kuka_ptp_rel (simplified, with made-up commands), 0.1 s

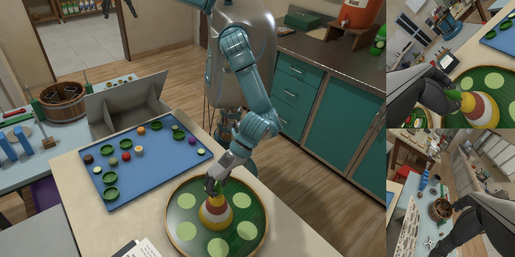R joints 114 0 -62 75 63 -110 66, 504 35 479, 0 0 -100, 100 0 0, 96, tips 15 -12 123, 21 106 124, 4 106 125. L joints -22 29 84 110 53 -92 -16, 153 667 165, 1 1 -100, -81 -59 -1, 24, tips 15 -28 124, 21 -66 125, 4 -67 125. Torso joints 326. Base. Camera 240 1146 813, -2 -76 -65, -100 3 0

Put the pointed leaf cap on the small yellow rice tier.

L: PTP_REL {A1 0.03, A2 -0.53, A3 -0.21, A4 0.06, A5 -0.15, A6 0.40, A7 -0.26}
L: GRIP(9.3)
